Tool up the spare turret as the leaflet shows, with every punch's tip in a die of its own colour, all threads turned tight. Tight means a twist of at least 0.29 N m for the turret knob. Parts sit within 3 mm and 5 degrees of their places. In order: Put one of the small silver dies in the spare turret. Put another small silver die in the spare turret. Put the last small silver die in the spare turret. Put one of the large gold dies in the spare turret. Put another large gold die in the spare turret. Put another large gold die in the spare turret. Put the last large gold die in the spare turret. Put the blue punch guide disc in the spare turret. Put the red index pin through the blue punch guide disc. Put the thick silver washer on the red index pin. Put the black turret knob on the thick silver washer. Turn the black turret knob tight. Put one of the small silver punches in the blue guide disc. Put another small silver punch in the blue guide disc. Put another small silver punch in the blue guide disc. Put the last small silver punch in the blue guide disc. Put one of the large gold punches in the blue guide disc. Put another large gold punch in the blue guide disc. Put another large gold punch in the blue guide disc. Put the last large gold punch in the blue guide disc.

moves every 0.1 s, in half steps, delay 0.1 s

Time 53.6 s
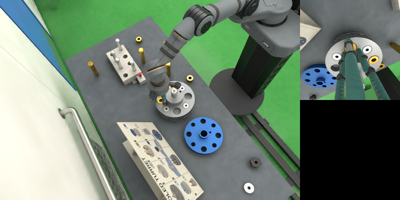C564 R486758372500600500439500580042e527658406

R500496500
R499476502500502500500
R499452504500506500514
R495430520500510500500e509460524
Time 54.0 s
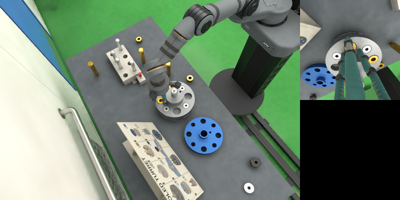C564 R486756372500600500440500580044e528657406

R490420537499512502500e507452536
R483426562499514502500e504452552
R479440580500516500500
R475460593500516500500
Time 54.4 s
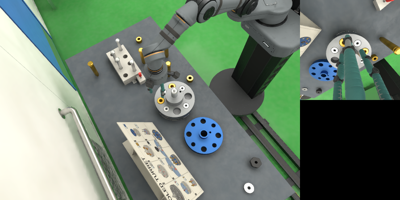C564 R484740379498600499447500585058e530647414

R471476598500516500500
R472490602500516500500
R471498604500516500500
R471506604500516500500
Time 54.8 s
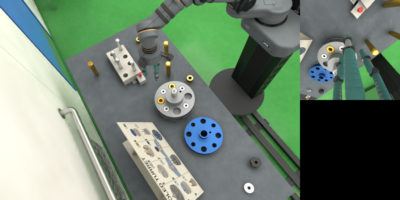C564 R478734400498600499457500590058e528640428

R471508604502516501500
R472510602502514501500
R472510602499514502500
R471510604499516502500
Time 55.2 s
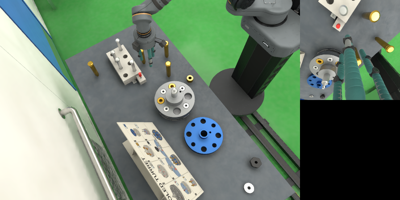C564 R472735423497600499468500595058e525640441

R471508604501516503500
R470508602502516501500
R470510602500516500500
R472514602499516502500
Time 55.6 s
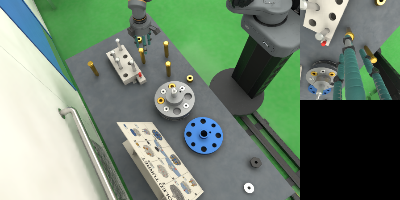C564 R466737442496600499478500598058e522642454

R472520602501516503500
R472526600501516503500
R472534596501516503500
R474548590501516503500
